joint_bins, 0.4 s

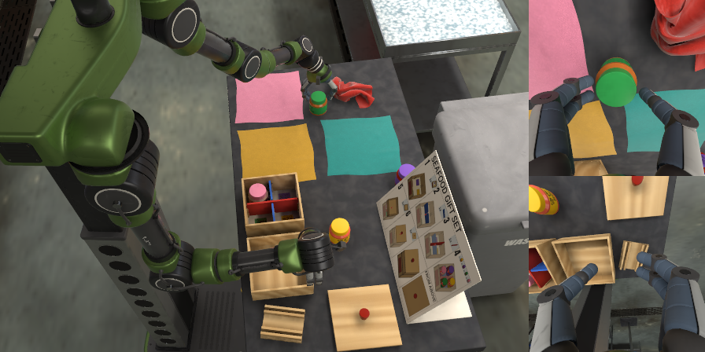R joints -3 -4 110 42 -106 96, 422 -131 245, 0 0 -100, 16 -99 0, 54, tips 0 -36 145, 12 35 147, -12 35 146. L joints 57 30 36 45 -54 94, 436 646 78, 0 0 -100, 99 -10 0, 63, tips 0 41 146, 12 -40 147, -12 -40 147. Torso joints 843. Base. Camera 429 -766 1566, -9 57 -81, 100 7 -7

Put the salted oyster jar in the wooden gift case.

128 128 128 128 128 128 109 128 128 128 128 128 128 128 128 128 128 128 127 128 128 128 113 128 124 128 128 132 129 128 132 129 128 128 128 128
